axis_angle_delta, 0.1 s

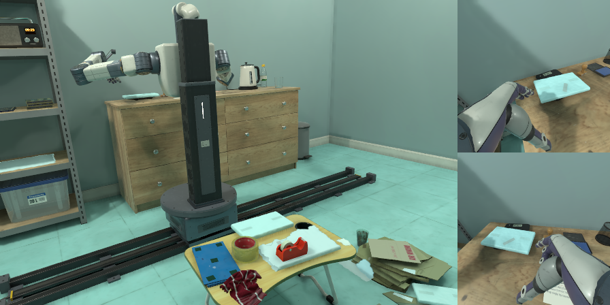R 651 -51 931, 3 60 -80, 100 -4 1, 72, tips 15 -12 123, 15 106 124, 6 44 75, -10 40 66, -22 40 59. L 648 294 934, 7 -53 -85, -100 -7 -5, 96, tips 15 12 123, 21 -102 125, 4 -106 126, -13 -107 122, -28 -104 102. Base. Camera -1620 547 978, 87 -41 -27, -44 -90 -5

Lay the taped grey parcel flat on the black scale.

done
